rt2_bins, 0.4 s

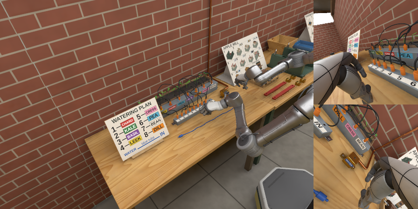R 650 -39 106, 0 -33 -94, 100 -1 0, 11, tips 16 31 122, 18 70 123, 7 47 80, -11 43 72. L 638 373 83, 44 20 -88, -34 -87 -37, 11, tips 17 -31 122, 18 -71 124, 7 -47 80, -11 -44 71. Base. Camera -126 1153 1003, 70 -39 -60, -56 -82 -12

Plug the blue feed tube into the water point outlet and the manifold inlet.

0 127 141 113 109 130 128 227 128 128 128 128 128 128 128 128 128 128 128 128 119 184 167 154 164 93 227 128 128 128 128 128 128 128 128 128 128 128 128 128 128 128
